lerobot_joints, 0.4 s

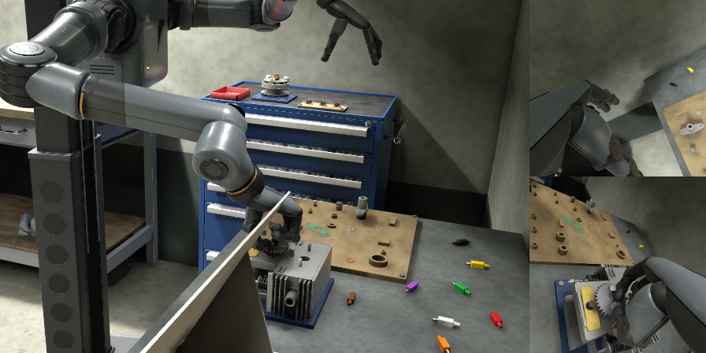R joints -15 77 4 96 105 -50 -45, 473 -508 87, 3 5 -100, 84 54 5, 0, tips 17 36 107, 25 57 109, 6 44 73, -13 40 65. L joints 80 39 -57 104 54 -95 73, 606 -13 363, 0 0 -100, -100 0 0, 96, tips 17 13 122, 29 -106 123, 6 -107 125, -18 -107 121. Torso joints 746. Base. Camera 523 -1417 522, -7 95 -32, 99 9 4
{"right_j1.pos": -15.1, "right_j2.pos": 77.3, "right_j3.pos": 4.4, "right_j4.pos": 95.9, "right_j5.pos": 105.3, "right_j6.pos": -49.9, "right_j7.pos": -44.6, "right_grip.pos": 0, "right_thumb_x.pos": 17.2, "right_thumb_y.pos": 35.6, "right_thumb_z.pos": 107.1, "right_index_x.pos": 24.9, "right_index_y.pos": 57.1, "right_index_z.pos": 108.7, "right_middle_x.pos": 5.6, "right_middle_y.pos": 44.0, "right_middle_z.pos": 73.0, "right_ring_x.pos": -13.1, "right_ring_y.pos": 40.3, "right_ring_z.pos": 64.7, "left_j1.pos": 80.2, "left_j2.pos": 38.9, "left_j3.pos": -56.6, "left_j4.pos": 103.6, "left_j5.pos": 54.5, "left_j6.pos": -95.2, "left_j7.pos": 73.5, "left_grip.pos": 100, "left_thumb_x.pos": 16.9, "left_thumb_y.pos": 12.6, "left_thumb_z.pos": 122.0, "left_index_x.pos": 29.1, "left_index_y.pos": -106.0, "left_index_z.pos": 123.5, "left_middle_x.pos": 5.6, "left_middle_y.pos": -106.9, "left_middle_z.pos": 124.6, "left_ring_x.pos": -18.0, "left_ring_y.pos": -107.0, "left_ring_z.pos": 121.0, "t1.pos": 745.8, "forward.pos": 0.0, "left.pos": 0.0, "turn_left.pos": 0.0}

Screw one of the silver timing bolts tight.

{"right_j1.pos": -26.1, "right_j2.pos": 83.1, "right_j3.pos": 4.4, "right_j4.pos": 105.8, "right_j5.pos": 87.4, "right_j6.pos": -32.4, "right_j7.pos": -9.7, "right_grip.pos": 0, "right_thumb_x.pos": 18.5, "right_thumb_y.pos": 41.9, "right_thumb_z.pos": 104.3, "right_index_x.pos": 23.8, "right_index_y.pos": 51.0, "right_index_z.pos": 105.7, "right_middle_x.pos": 5.6, "right_middle_y.pos": 43.9, "right_middle_z.pos": 69.0, "right_ring_x.pos": -13.2, "right_ring_y.pos": 40.3, "right_ring_z.pos": 60.9, "left_j1.pos": 80.4, "left_j2.pos": 38.8, "left_j3.pos": -56.6, "left_j4.pos": 103.5, "left_j5.pos": 54.6, "left_j6.pos": -95.3, "left_j7.pos": 73.4, "left_grip.pos": 100, "left_thumb_x.pos": 16.9, "left_thumb_y.pos": 12.6, "left_thumb_z.pos": 122.0, "left_index_x.pos": 29.1, "left_index_y.pos": -106.0, "left_index_z.pos": 123.5, "left_middle_x.pos": 5.6, "left_middle_y.pos": -106.9, "left_middle_z.pos": 124.6, "left_ring_x.pos": -18.0, "left_ring_y.pos": -107.0, "left_ring_z.pos": 121.0, "t1.pos": 745.1, "forward.pos": 0.0, "left.pos": 0.0, "turn_left.pos": 0.0}
